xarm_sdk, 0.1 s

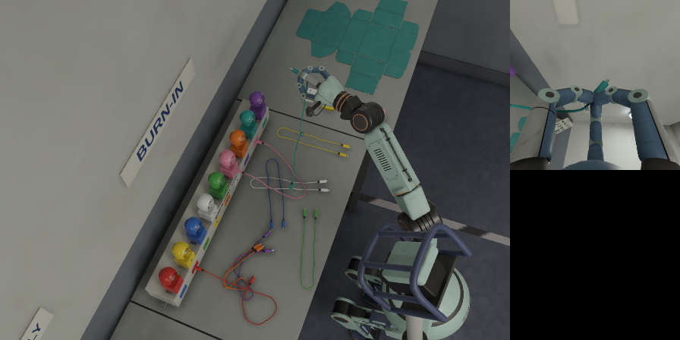R 524 -229 646, 93 -35 -5, -13 -48 87, 1, tips 0 -9 133, 5 3 131, -8 6 134. Base. Camera 211 709 1868, 22 -42 -88, -92 -40 -4
arm.set_servo_cartesian([524.0, -228.7, 646.0, 93.6, -29.6, 67.7])
arm.set_gripper_position(3)
arm.move_thumb(0.0, -9.3, 133.4)
arm.move_index(5.1, 2.8, 130.7)
arm.move_middle(-7.5, 6.1, 133.8)
base.move(0.0, 0.0, 0.0)

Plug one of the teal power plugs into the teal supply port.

arm.set_servo_cartesian([523.8, -253.9, 634.8, 95.8, -29.2, 63.7])
arm.set_gripper_position(0)
arm.move_thumb(0.0, -1.2, 127.3)
arm.move_index(-2.0, -1.1, 125.6)
arm.move_middle(3.0, -1.7, 124.6)
